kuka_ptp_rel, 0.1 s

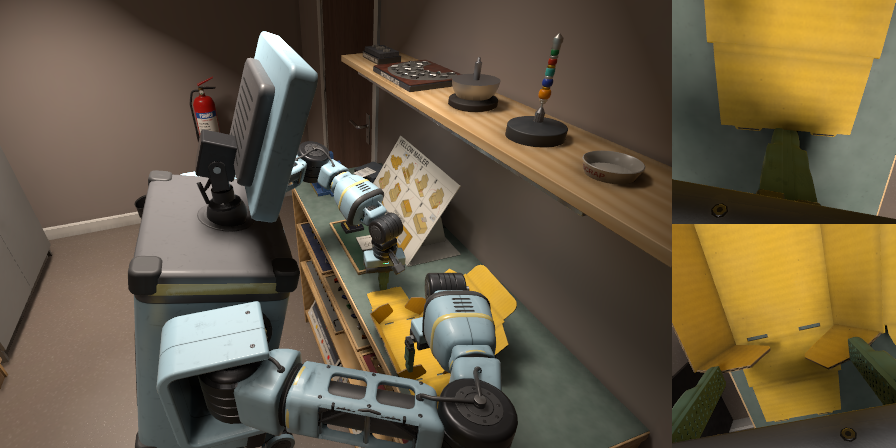R joints 103 35 -96 108 87 -84 -16, 433 -132 74, 0 0 -100, 100 -1 0, 109. L joints 106 40 -111 107 85 -71 -32, 439 195 12, 0 1 -100, -99 15 0, 0. Torso joints 488. Base. Camera 79 -665 848, 21 81 -55, 96 -27 -3

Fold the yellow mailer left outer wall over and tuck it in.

R: PTP_REL {A1 -0.01, A2 0.06, A3 0.00, A4 0.01, A5 0.00, A6 0.02, A7 -0.05}
R: GRIP(109.4)
L: PTP_REL {A1 0.08, A2 0.54, A3 -0.04, A4 1.32, A5 -1.78, A6 0.66, A7 1.35}
